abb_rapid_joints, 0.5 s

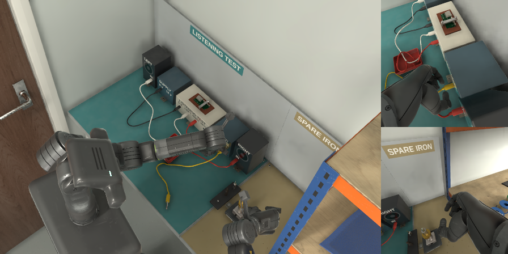R joints 47 46 -61 121 19 -70 113, 498 -118 1003, 32 56 -77, 87 -50 0, 11, tips 17 29 106, 18 65 108, 6 44 75, -10 40 66, -22 39 59. L joints 36 9 -27 75 3 -98 135, 570 191 856, 44 -31 -84, 21 -88 43, 11, tips 17 -29 106, 17 -65 108, 7 -44 73, -10 -41 64, -22 -40 57. Torso joints 377. Base. Camera -63 -465 2311, 34 46 -82, 85 -53 5
T_ROB_R: MoveAbsJ [46.5,45.7,-60.7,120.5,19.3,-69.6,112.5], vmax, fine, tool0;
T_ROB_R: g_MoveTo 10.7;
T_ROB_R: Set_thumb [17.2,28.8,106.1];
T_ROB_R: Set_index [17.7,65.3,108.1];
T_ROB_R: Set_middle [6.0,43.8,74.6];
T_ROB_R: Set_ring [-9.9,40.2,66.0];
T_ROB_R: Set_little [-21.7,39.4,59.3];
T_ROB_L: MoveAbsJ [36.2,9.5,-27.2,75.0,2.9,-97.9,134.6], vmax, fine, tool0;
T_ROB_L: g_MoveTo 10.6;
T_ROB_L: Set_thumb [16.6,-29.0,106.5];
T_ROB_L: Set_index [17.4,-65.3,107.8];
T_ROB_L: Set_middle [6.7,-43.9,72.6];
T_ROB_L: Set_ring [-10.0,-40.5,63.6];
T_ROB_L: Set_little [-21.7,-40.1,56.7];
Set_torso [377.0];
Set_base [0.0,0.0,0.0];

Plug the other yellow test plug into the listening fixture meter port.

T_ROB_R: MoveAbsJ [46.4,45.7,-60.8,120.4,19.3,-69.5,112.5], vmax, fine, tool0;
T_ROB_R: g_MoveTo 10.9;
T_ROB_R: Set_thumb [17.2,28.6,106.2];
T_ROB_R: Set_index [16.9,65.4,107.3];
T_ROB_R: Set_middle [5.7,43.9,74.4];
T_ROB_R: Set_ring [-10.2,40.2,66.6];
T_ROB_R: Set_little [-21.5,39.5,59.3];
T_ROB_L: MoveAbsJ [32.1,23.2,-27.0,101.7,15.1,-93.9,118.9], vmax, fine, tool0;
T_ROB_L: g_MoveTo 10.5;
T_ROB_L: Set_thumb [17.4,-28.8,106.5];
T_ROB_L: Set_index [17.2,-65.1,107.7];
T_ROB_L: Set_middle [6.6,-43.8,73.2];
T_ROB_L: Set_ring [-10.0,-40.5,65.6];
T_ROB_L: Set_little [-20.9,-39.9,59.2];
